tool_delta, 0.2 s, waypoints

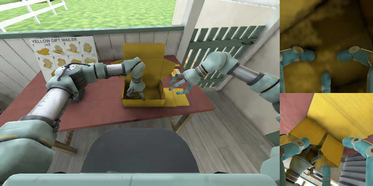R 208 416 406, -61 79 6, 9 14 -99, 71, tips 0 -44 146, 38 22 146, -37 22 146. L -12 510 416, 2 100 1, -100 2 -1, 47, tips 0 30 132, 28 -15 132, -27 -16 132. Base. Head 0 49. Camera 513, 0 75 66, 100 0 0

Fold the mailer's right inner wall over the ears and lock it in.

R524502498499510498479t500511489i490494486m510494486 L501501508500500500503t500502502i502498503m500500500 B500500500 E500499
